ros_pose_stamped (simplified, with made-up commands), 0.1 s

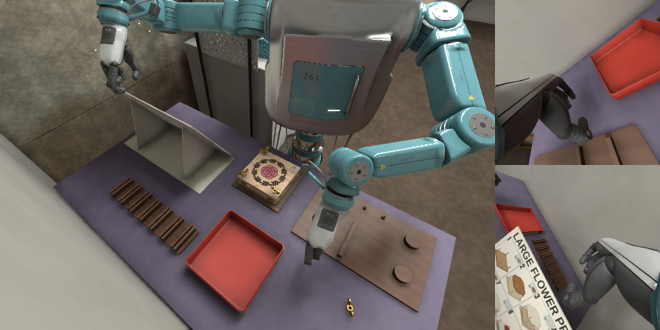R 380 -491 324, 0 0 -100, 100 4 0, 29, tips 16 17 107, 16 77 107, 6 44 74. L 585 27 80, 0 0 -100, -99 16 0, 30, tips 16 -16 107, 16 -77 108, 6 -44 74. Base. Camera 830 -54 656, -61 -18 -77, -25 97 -3
right_pose: {position: {x: 0.3804, y: -0.4910, z: 0.3240}, orientation: {x: 0.691, y: 0.723, z: -0.001, w: 0.001}}
right_gripper: {position: 0.0291}
right_thumb: {thumb_x: 0.0162, thumb_y: 0.0165, thumb_z: 0.1067}
right_index: {index_x: 0.0162, index_y: 0.0775, index_z: 0.1072}
right_middle: {middle_x: 0.0063, middle_y: 0.0438, middle_z: 0.0739}
left_pose: {position: {x: 0.5846, y: 0.0265, z: 0.0800}, orientation: {x: 0.647, y: -0.763, z: 0.000, w: 0.003}}
left_gripper: {position: 0.0297}
left_thumb: {thumb_x: 0.0158, thumb_y: -0.0159, thumb_z: 0.1069}
left_index: {index_x: 0.0161, index_y: -0.0774, index_z: 0.1079}
left_middle: {middle_x: 0.0065, middle_y: -0.0437, middle_z: 0.0738}
base: {forward: 0.0000, left: 0.0000, turn_left: 0.000}

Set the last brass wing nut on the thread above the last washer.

right_pose: {position: {x: 0.3806, y: -0.4911, z: 0.3244}, orientation: {x: 0.691, y: 0.723, z: -0.001, w: 0.002}}
right_gripper: {position: 0.0294}
right_thumb: {thumb_x: 0.0160, thumb_y: 0.0159, thumb_z: 0.1066}
right_index: {index_x: 0.0161, index_y: 0.0775, index_z: 0.1072}
right_middle: {middle_x: 0.0063, middle_y: 0.0438, middle_z: 0.0740}
left_pose: {position: {x: 0.6218, y: 0.0686, z: 0.0751}, orientation: {x: 0.698, y: -0.716, z: 0.000, w: 0.000}}
left_gripper: {position: 0.0295}
left_thumb: {thumb_x: 0.0157, thumb_y: -0.0158, thumb_z: 0.1069}
left_index: {index_x: 0.0160, index_y: -0.0776, index_z: 0.1080}
left_middle: {middle_x: 0.0065, middle_y: -0.0434, middle_z: 0.0739}
